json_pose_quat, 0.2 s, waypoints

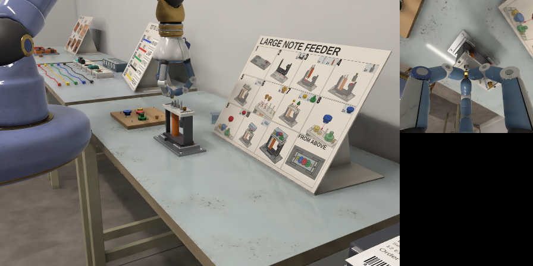R 422 -73 123, 0 0 -100, 16 -99 0, 8, tips 0 -12 132, 10 5 132, -11 6 132. Base. Camera 10 -937 340, 47 82 -32, 87 -49 1
{"arm": {"position": [0.422, -0.073, 0.123], "rotation": [0.000, -0.997, -0.082, -0.002], "gripper": 0.008, "thumb": [0.000, -0.012, 0.132], "index": [0.010, 0.005, 0.132], "middle": [-0.011, 0.006, 0.132]}, "base": [0.000, 0.000, 0.000]}

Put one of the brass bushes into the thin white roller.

{"arm": {"position": [0.422, -0.074, 0.116], "rotation": [-0.002, -0.996, -0.087, -0.002], "gripper": 0.000, "thumb": [0.000, -0.010, 0.131], "index": [0.006, 0.003, 0.130], "middle": [-0.007, 0.004, 0.129]}}
